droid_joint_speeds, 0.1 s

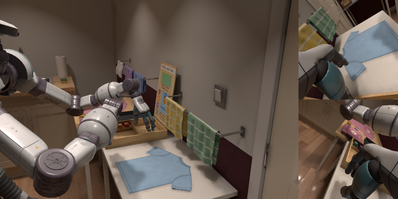R joints 83 37 -70 113 86 -65 -32, 559 48 929, 3 4 -100, -16 99 4, 36, tips 21 30 153, 30 86 154, 6 86 155. L joints 61 35 -26 98 64 -80 -29, 759 188 934, 8 1 -100, -51 86 -3, 119, tips 22 14 152, 29 -124 155, 6 -130 154. Torso joints 476. Base. Camera 626 -1180 1543, 12 94 -31, 99 -13 -1

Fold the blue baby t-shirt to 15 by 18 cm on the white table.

[-0.02, 0.03, 0.02, -0.05, 0.06, 0.01, -0.09, 0.70, 0.000, 0.000, 0.000, 0.000, 0.000, 0.000, 0.000, 0.000, 0.000, 0.04, -0.05, -0.05, -0.06, -0.04, -0.01, 0.01, 0.00, 0.000, 0.000, 0.000, 0.000, 0.000, 0.000, 0.000, 0.000, 0.000, 0.000, 0.048, -0.057, 0.00]
